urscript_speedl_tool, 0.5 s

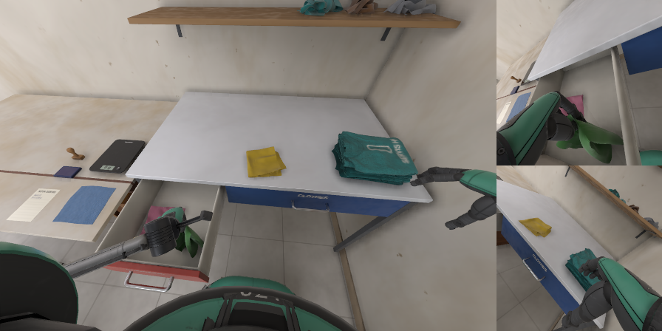R 430 350 184, -9 98 16, -23 -18 96, 88, tips 15 -5 125, 21 99 125, 4 98 125, -13 99 122, -28 99 105. L -220 569 201, 1 100 -8, 42 -7 -90, 0, tips 4 -56 118, 20 -51 125, 4 -71 124, -13 -58 122, -28 -59 109. Base. Head 6 46. Camera 1353, -1 76 65, 100 1 0

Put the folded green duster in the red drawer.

speedl(in_tool([0.000, 0.000, 0.000, 0.00, 0.00, 0.00]), a=5) # right
rq_move(21) # right
set_thumb([0.000, 0.000, 0.000]) # right
set_index([0.000, 0.000, 0.000]) # right
set_middle([0.000, 0.000, 0.000]) # right
set_ring([0.000, 0.000, 0.000]) # right
set_little([0.000, 0.000, 0.000]) # right
speedl(in_tool([0.025, -0.039, 0.054, -0.26, -0.14, 0.02]), a=5) # left
rq_move(255) # left
set_thumb([0.000, 0.000, 0.000]) # left
set_index([0.001, 0.003, -0.002]) # left
set_middle([0.000, 0.000, 0.000]) # left
set_ring([0.000, 0.000, 0.000]) # left
set_little([0.000, 0.000, 0.000]) # left
set_base([0.000, 0.000, 0.000])
set_head([0.00, 0.00])
